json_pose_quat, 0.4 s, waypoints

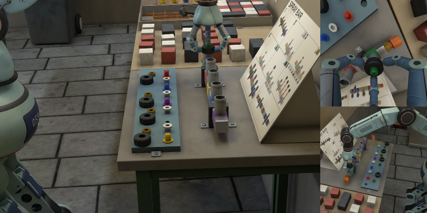R 595 202 102, 0 0 -100, 90 43 1, 47, tips 0 -31 132, 27 16 133, -27 16 133. Base. Camera 447 -1407 647, -1 91 -41, 100 -1 -4
{"arm": {"position": [0.595, 0.202, 0.102], "rotation": [0.001, 0.533, 0.846, 0.003], "gripper": 0.047, "thumb": [0.000, -0.031, 0.132], "index": [0.027, 0.016, 0.133], "middle": [-0.027, 0.016, 0.133]}, "base": [0.000, 0.000, 0.000]}

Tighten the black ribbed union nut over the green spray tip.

{"arm": {"rotation": [0.005, 0.126, 0.992, 0.002], "middle": [-0.026, 0.016, 0.132]}}
